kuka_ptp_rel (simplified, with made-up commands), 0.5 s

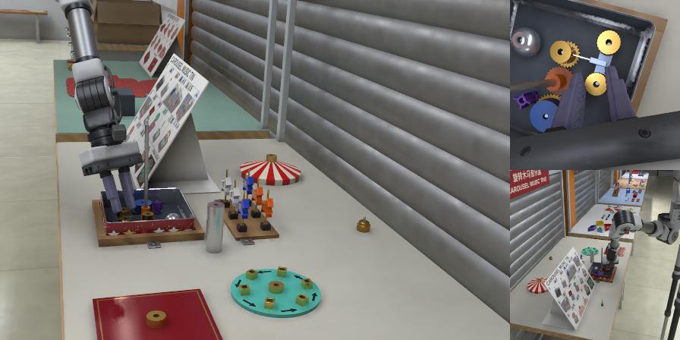R joints -51 116 132 136 127 18 139, 597 -72 47, 22 -40 -89, -87 -49 0, 22. Torso joints 679. Base. Camera 496 -1213 509, 29 90 -31, 96 -28 7

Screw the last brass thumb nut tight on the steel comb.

PTP_REL {A1 0.36, A2 0.16, A3 0.19, A4 -0.33, A5 -0.56, A6 -0.34, A7 0.36}
GRIP(32.1)
